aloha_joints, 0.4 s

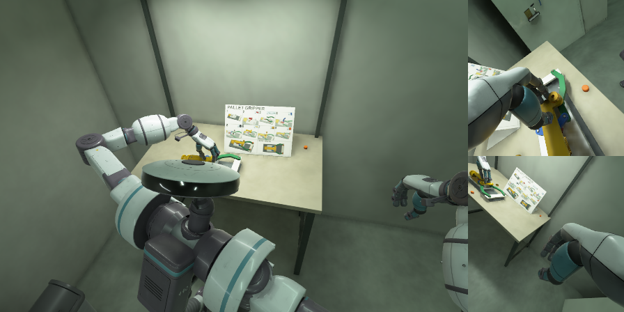R joints 121 93 -60 111 112 -84 -13, 527 -499 385, 0 1 -100, 81 59 0, 28, tips 22 33 153, 34 82 155, 9 82 154. L joints 128 85 -105 110 118 -60 -53, 590 414 105, 1 0 -100, -36 93 0, 33, tips 20 -34 152, 33 -90 155, 9 -85 154. Torso joints 421. Base. Camera -159 -375 1075, 58 46 -67, 58 -81 -6
[2.240, 1.479, -1.826, 1.922, 2.057, -1.040, -0.925, 0.28, 0.020, -0.034, 0.152, 0.033, -0.090, 0.155, 0.009, -0.085, 0.154, 2.108, 1.623, -1.047, 1.936, 1.949, -1.462, -0.221, 0.24, 0.022, 0.033, 0.153, 0.034, 0.082, 0.155, 0.009, 0.082, 0.154, 0.421, 0.000, 0.000, 0.000]

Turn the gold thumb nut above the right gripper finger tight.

[2.230, 1.528, -1.814, 2.010, 2.022, -1.033, -0.879, 0.27, 0.021, -0.031, 0.153, 0.034, -0.082, 0.154, 0.009, -0.085, 0.154, 2.110, 1.623, -1.045, 1.940, 1.948, -1.464, -0.217, 0.24, 0.022, 0.033, 0.153, 0.034, 0.082, 0.155, 0.009, 0.082, 0.154, 0.421, 0.000, 0.000, 0.000]
